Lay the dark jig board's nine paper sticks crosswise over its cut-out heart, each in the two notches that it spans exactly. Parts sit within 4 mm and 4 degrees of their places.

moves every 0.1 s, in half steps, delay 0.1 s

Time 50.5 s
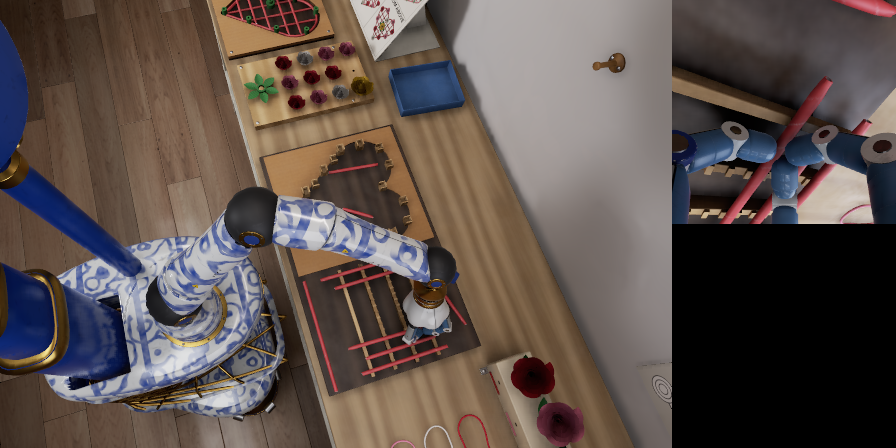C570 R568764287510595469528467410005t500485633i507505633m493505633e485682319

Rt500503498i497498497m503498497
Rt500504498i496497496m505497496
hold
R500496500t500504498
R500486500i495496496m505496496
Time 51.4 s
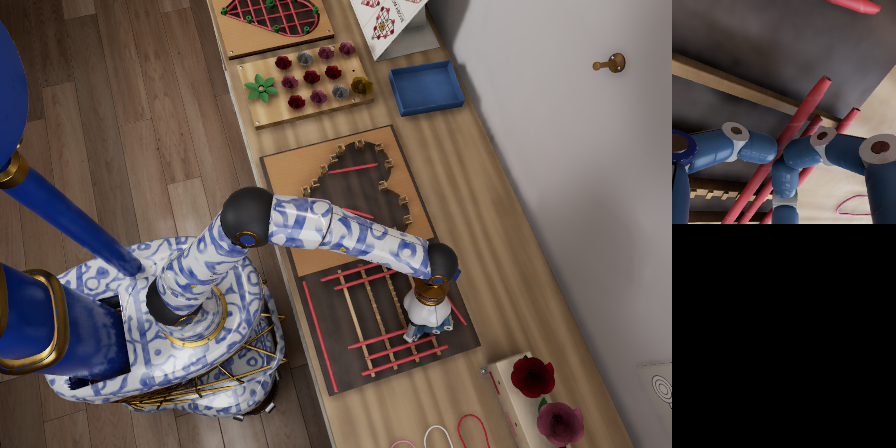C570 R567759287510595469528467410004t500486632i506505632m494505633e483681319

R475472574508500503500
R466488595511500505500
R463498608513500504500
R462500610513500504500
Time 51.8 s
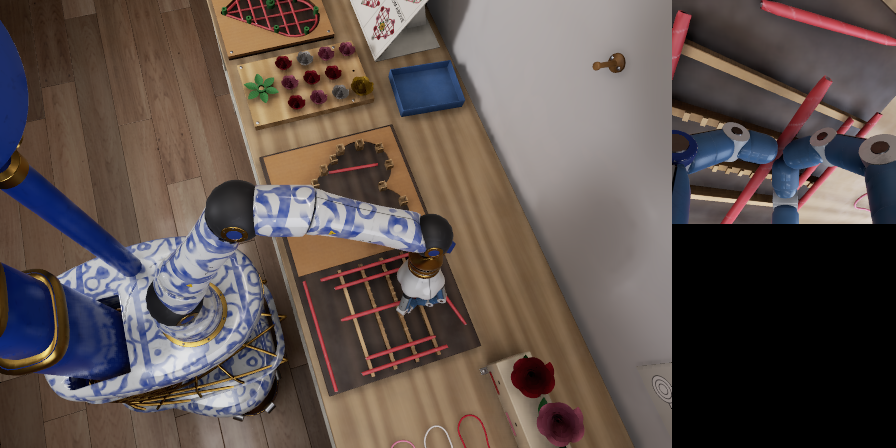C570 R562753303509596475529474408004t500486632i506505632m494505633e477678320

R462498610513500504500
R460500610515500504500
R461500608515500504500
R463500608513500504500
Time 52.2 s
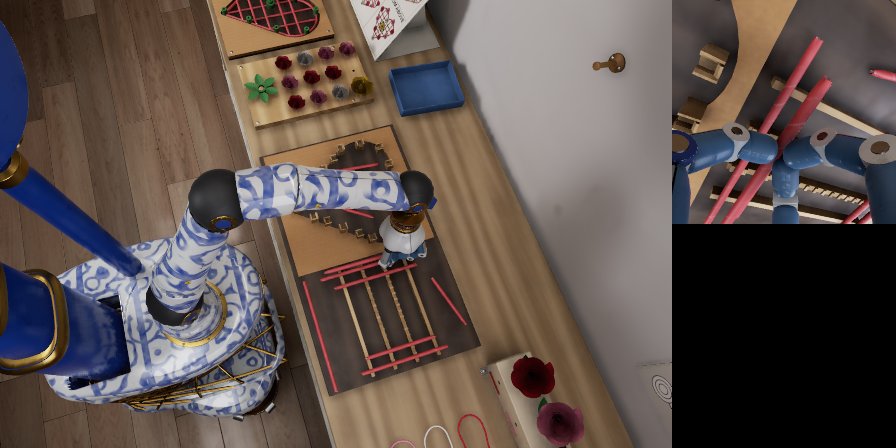C570 R552753332506599486529485406004t500486632i506505632m494505633e470676325

R462500612513500504500
R461500608515500504500
R464504597514500502500
R470512582510500503500
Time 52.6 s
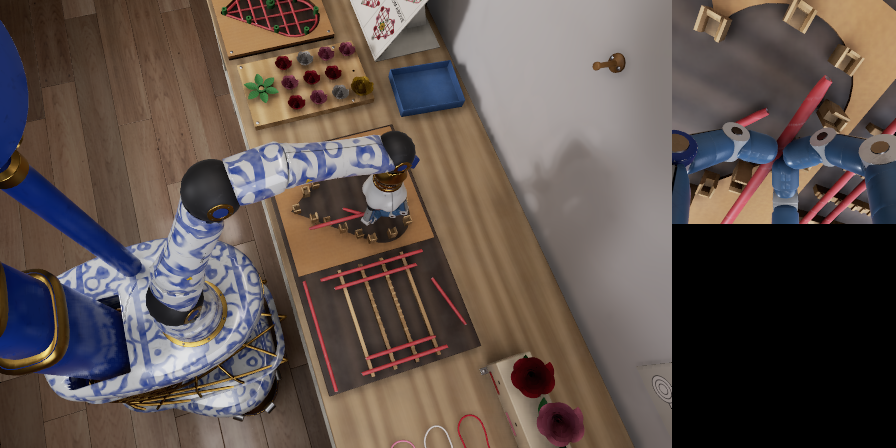C570 R544753356504600496530495405004t500486632i506505632m494505633e467676329

R480520561508500503500
R490530534
R496528513
R499518504
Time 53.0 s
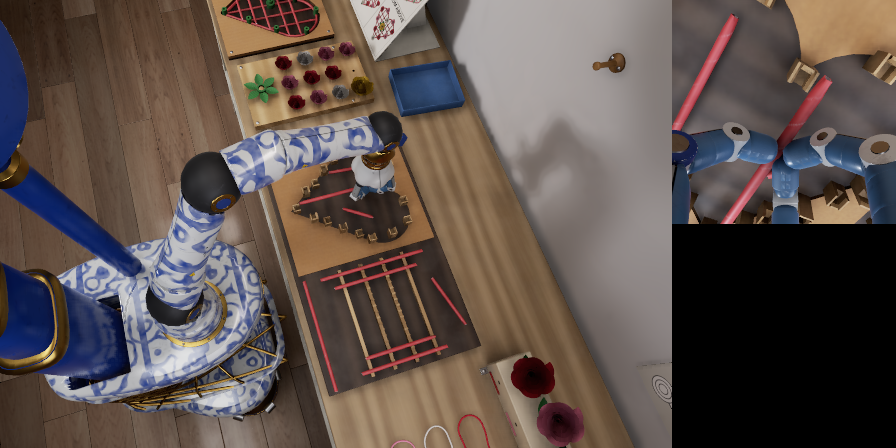C570 R540759368502600500530499405004t500486632i506505632m494505633e468678332

R498508500
hold
hold
hold
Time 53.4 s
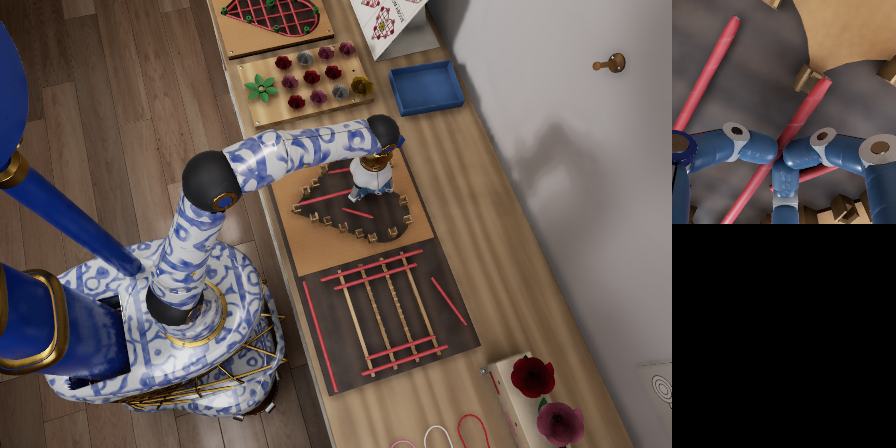C570 R539760368502600501530500405004t500486632i506505632m494505633e468678332

R496506497502498500500
R489514495
R492516497500498500500
R496518499
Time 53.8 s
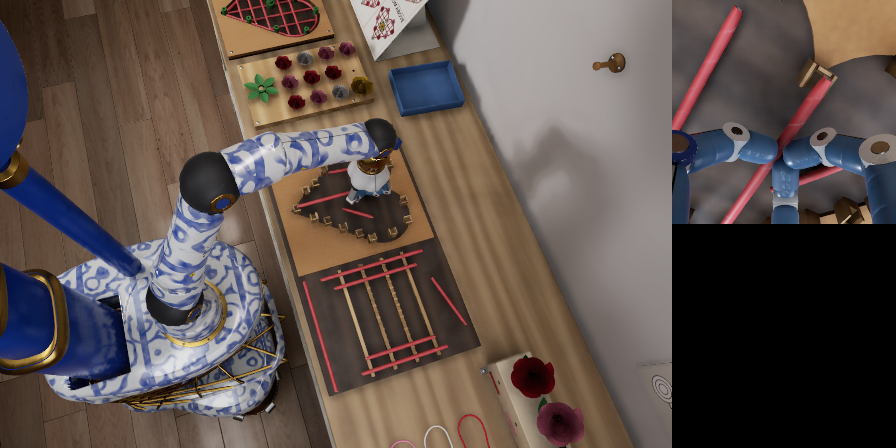C570 R538763367502600501531501405004t500486632i506505632m494505633e467677332

R500514500
R500510500
hold
hold
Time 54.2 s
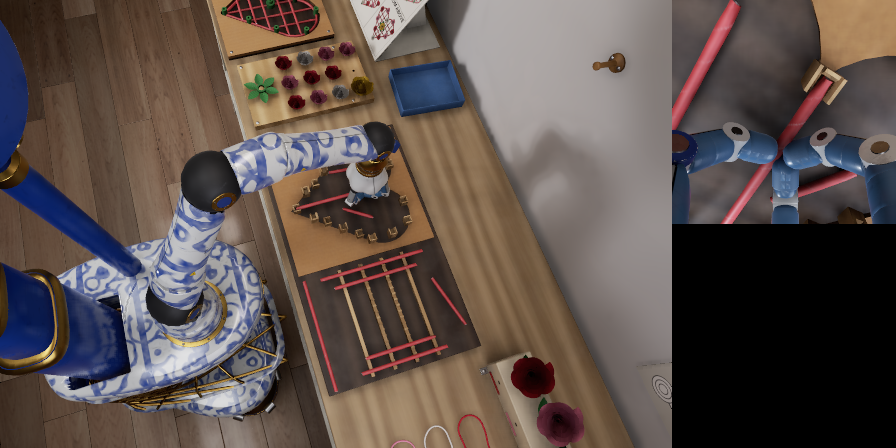C570 R538765367502600501531500405004t500486632i506505632m494505633e467678332

hold
Rt500504497i496496496m505496495
Rt500500499i502500498m498500498
Rt500495500i509504500m491504500
Rt500493501i512505501m489505501
Rt500494501i511505502m490505501
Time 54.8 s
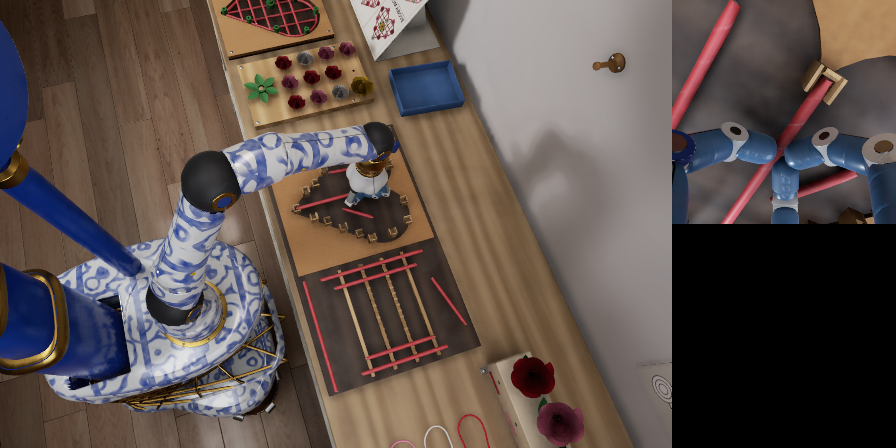C570 R538765367502600501531500405012t500483632i511507631m489507632e467678332

Ri505503501m495503501
Rt500499500m498501500
hold
R500494500
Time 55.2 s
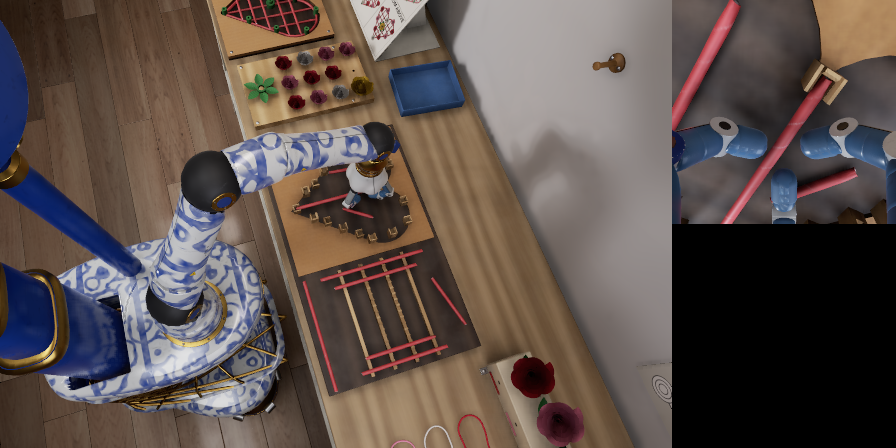C570 R538765367502600501531500405026t500479633i518511633m482510633e467677332

R500486500
R500474498500502502500
R499462496500504502500
R499456490500514500500
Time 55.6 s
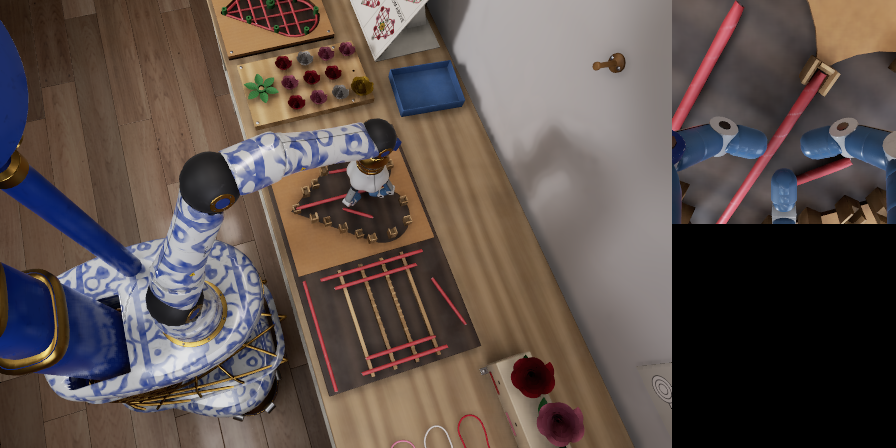C570 R538760367502600501530501405026t500479633i518511633m482510633e467677331

R495460480500528500500
R494470469500542502500
R493486461498552502500
R493500461498552502500
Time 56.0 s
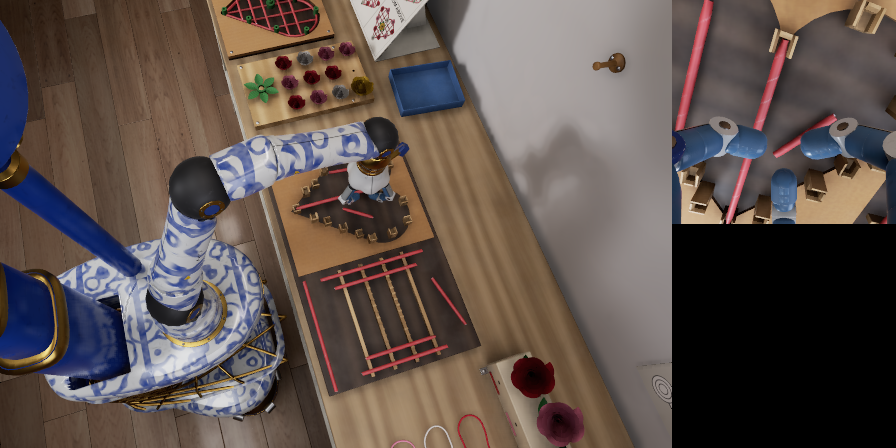C570 R536753360501600501500501400026t500479633i518511633m482510633e463674327

R491512465498546502500
R495522474498534502500
R496530484498518500500
R499528494500506500500
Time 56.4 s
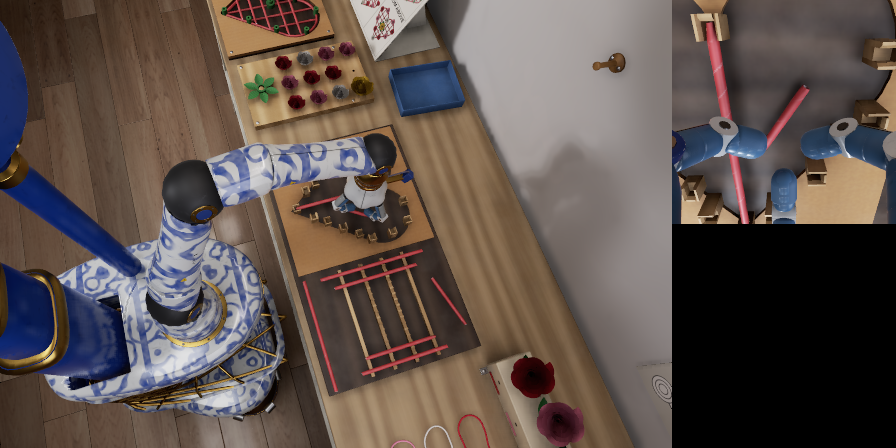C570 R535757355500600500475500403026t500479633i518511633m482510633e462673326

R500518498500502500500
hold
R498502500
hold
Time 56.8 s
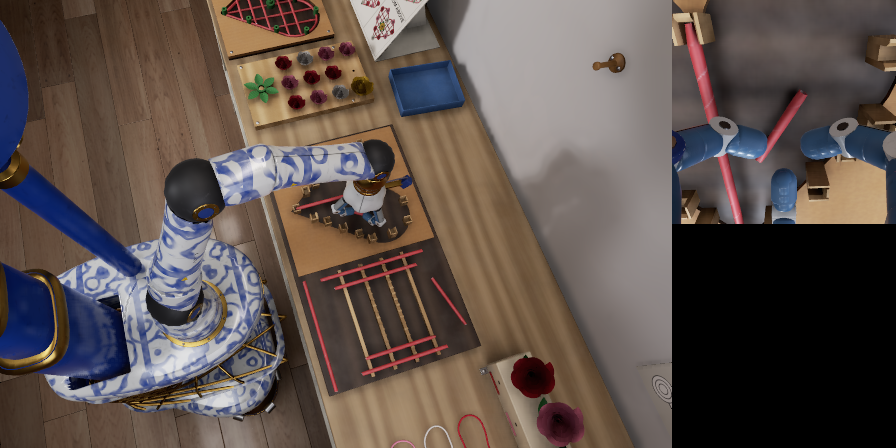C570 R535760354500600500473500404026t500479633i518511633m482510633e463674326

R500500500
hold
R500506500
R500520498
R500528498
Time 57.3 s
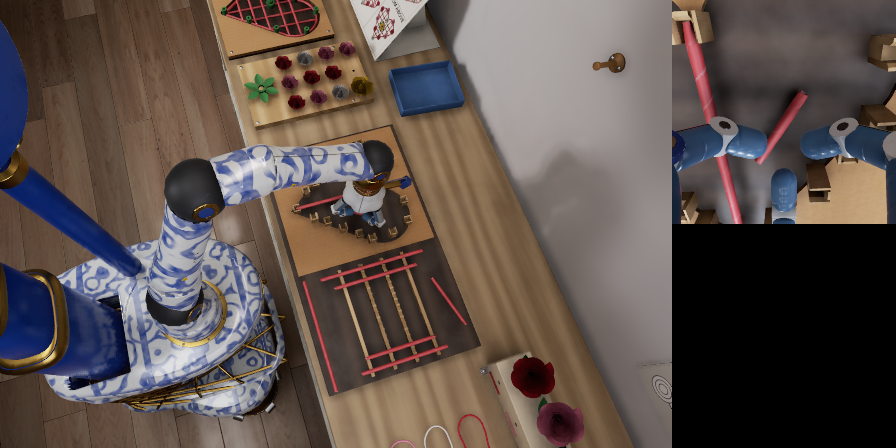C570 R535763354500600500473500404026t500479633i518511633m482510633e463674327

R500526500
R498522500
R498516500
R500510500
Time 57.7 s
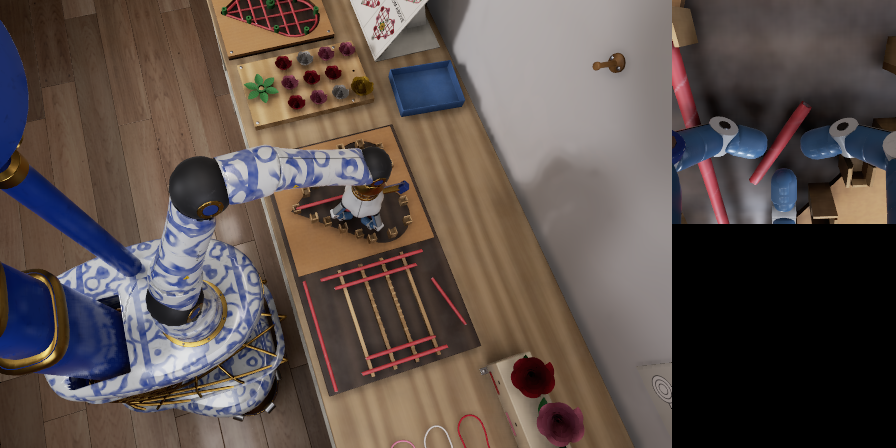C570 R535767354500600500473500404026t500479633i518511633m482510633e464675328

hold
hold
Rt500504500i498498500m502499500
Rt500506500i496497500m504497500
hold
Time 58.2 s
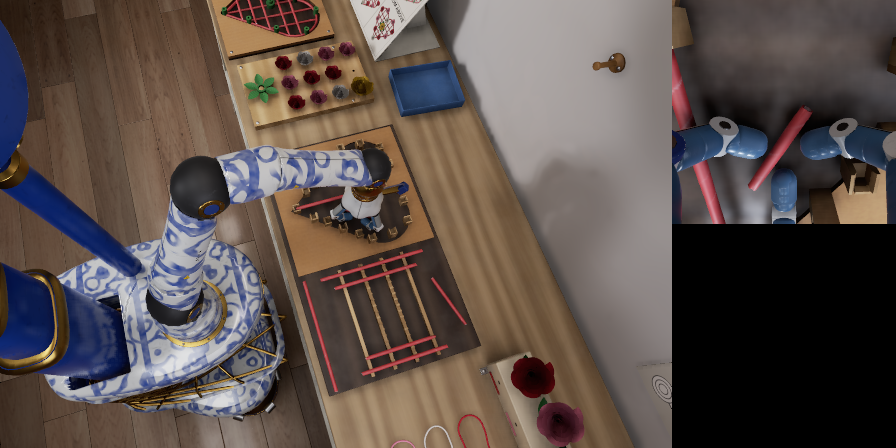C570 R535768354500600500473500404024t500480633i517510633m483510633e464675328

Rt500504500i496497500m504497500
Rt500504500i496497500m505498500
Rt500504500i496498500m505498500
Rt500499500i495498500m505498500
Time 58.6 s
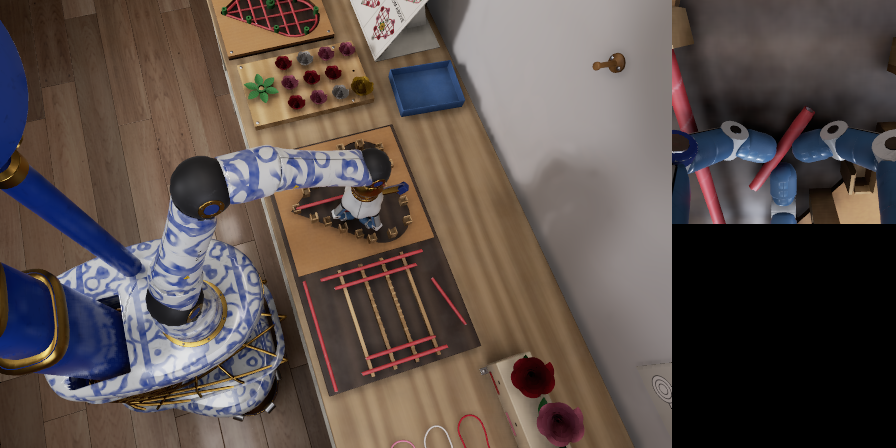C570 R535768354500600500473500404013t500486633i513507633m487507633e464675328

Ri495497500m505497500
Ri495497499m505496499
Ri495496499m505496499
Rt500502499i499499499m501498499
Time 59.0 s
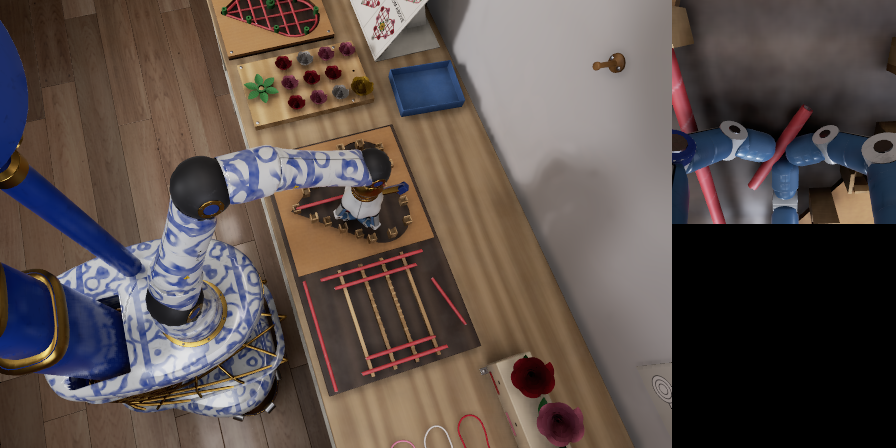C570 R535768354500600500473500404006t500484633i507505633m493505633e464675328

Rt500504498i497498497m503498497
Rt500506496i494496494m506496494
Rt500507496i493496494m507496494
hold
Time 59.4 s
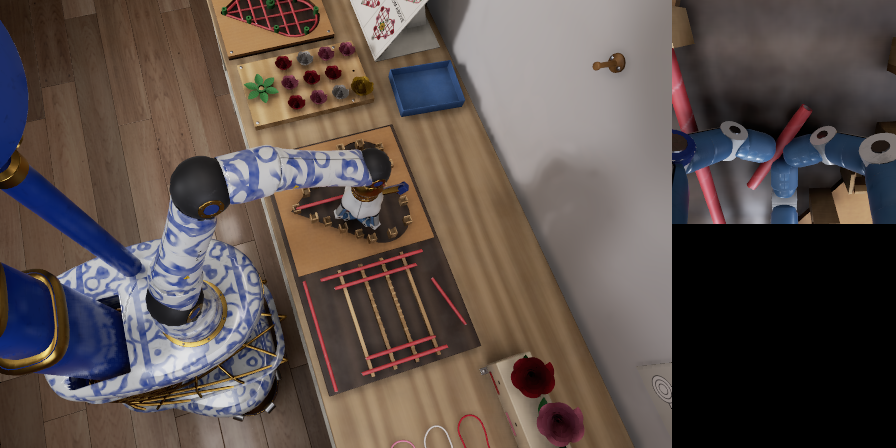C570 R535768354500600500473500404004t500485632i506504632m494504632e464675328

R500490500t500504498i496497497m504497497
R500478500
R498464500500498500500
R496456501500492500500
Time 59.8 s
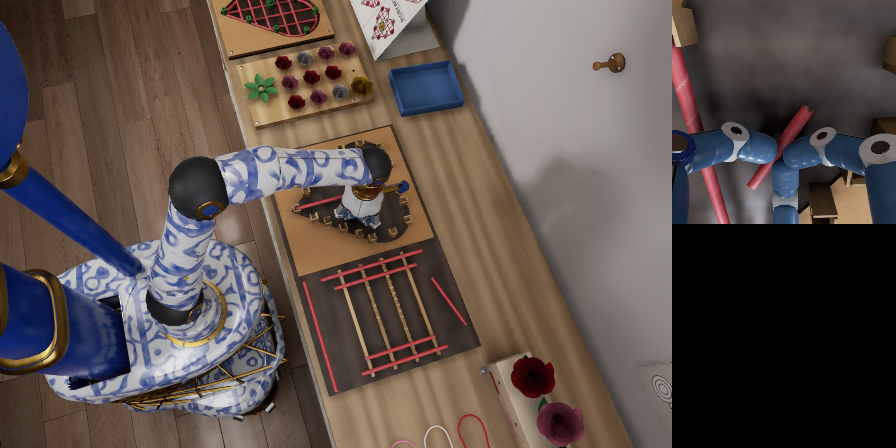C570 R535765354500600500473500404004t500486632i506505632m494504632e463674327

R490452501500476502500
R484456504501462504500
R478466505501450504500
R474480503501440504500
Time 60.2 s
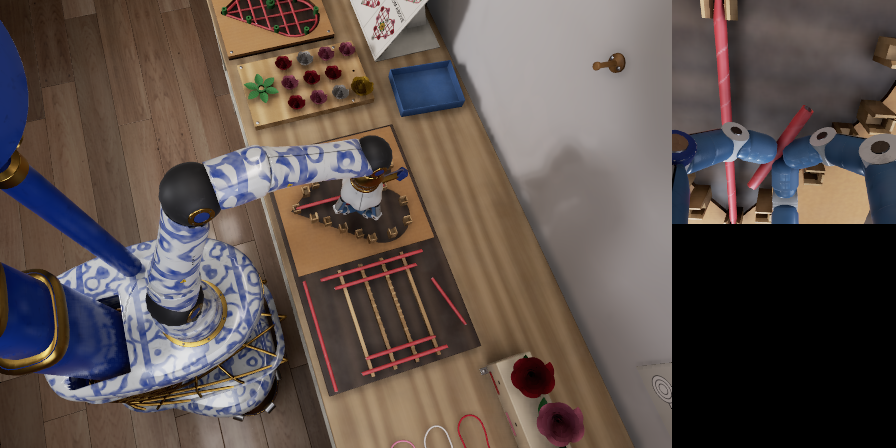C570 R532755355499600501495501400004t500486632i506505632m494504632e460672323

R472490504501436506500
R472498506501436506500
R472500506501436508500
R472500506503436508500
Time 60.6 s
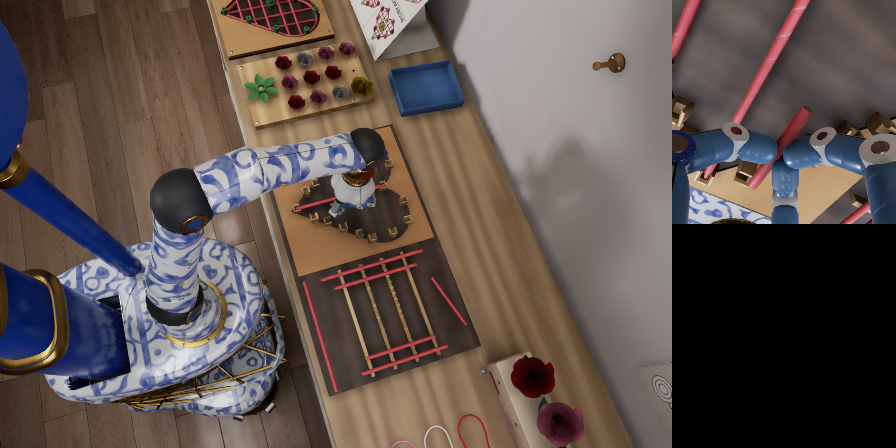C570 R526753356496600499543501410004t500486632i506505632m494504632e459671320

R472500506505436507500
R470500504505436507500
R470500504505436507500
R472498506505436507500
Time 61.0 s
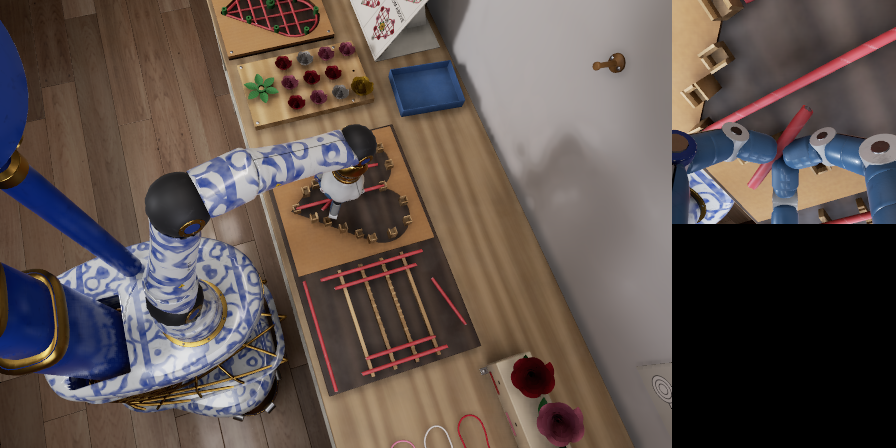C570 R519753357491600499581507442004t500486632i506505632m494504632e457670318

R472500506505436507500
R472500506507436507500
R472498506507436507500
R472500504507438507500
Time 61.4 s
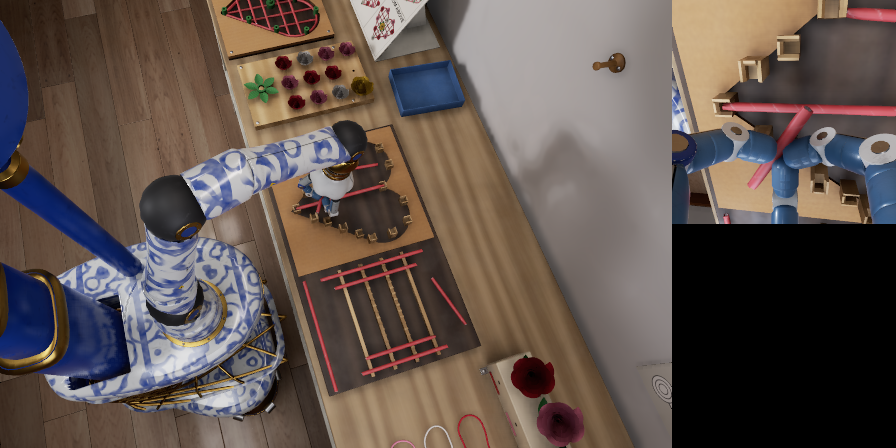C570 R513753358487599497599512488004t500486632i506505632m494504632e456669317

R476504503507446507500
R482508504507458507500
R488516504505474505500
R494524501500486502500
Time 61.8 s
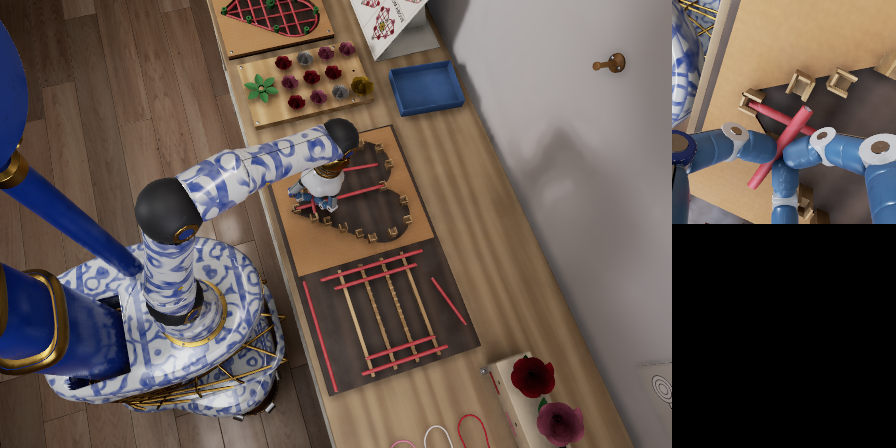C570 R508755359484599497595516526004t500486632i506505632m494504632e455669316

R498520498
R500512500
hold
hold
